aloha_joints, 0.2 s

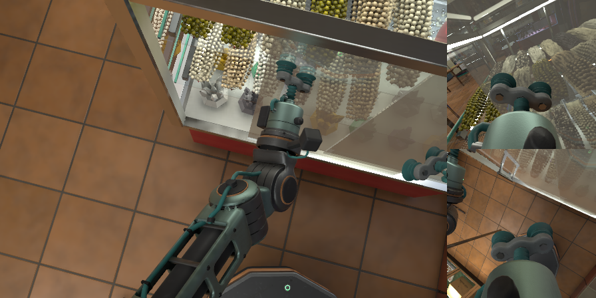R joints 158 -8 -63 138 -58 -22 159, 380 -377 1079, 43 22 -88, -7 -96 -28, 40. L joints 112 -23 45 76 -7 48 102, 601 -305 1045, 71 -70 1, -54 -56 -63, 0. Torso joints 641. Camera 454 -86 1706, 15 -8 -99, -51 -86 0
[1.954, -0.409, 0.786, 1.320, -0.130, 0.843, 1.778, 0.00, 2.755, -0.142, -1.108, 2.410, -1.017, -0.382, 2.767, 1.00, 0.641]

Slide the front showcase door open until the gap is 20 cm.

[1.960, -0.405, 0.790, 1.334, -0.131, 0.840, 1.779, 1.00, 2.757, -0.143, -1.110, 2.412, -1.017, -0.384, 2.764, 1.00, 0.641]
